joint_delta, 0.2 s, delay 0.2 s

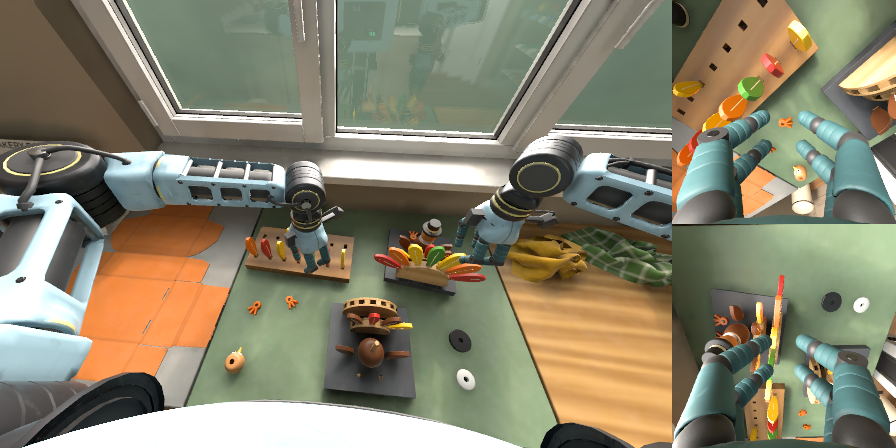R joints 109 67 -109 120 96 -86 -128, 412 -259 219, 0 0 -100, -100 0 0, 24, tips 19 -20 131, 19 20 131, -19 20 131, -19 -20 131. L joints 94 35 -103 112 -89 83 -61, 397 98 156, -5 6 -100, -73 -68 0, 28, tips 19 22 131, 19 -22 131, -19 -22 131, -19 22 131. Torso joints 689. Base. Camera 129 6 633, 62 6 -78, 9 -100 0

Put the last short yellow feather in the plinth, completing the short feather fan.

R500501500500500500500501t500500500i500501500m500500500r500500500 L456443503095616595504501t500500500i500500500m500501500r500500500 B500500500
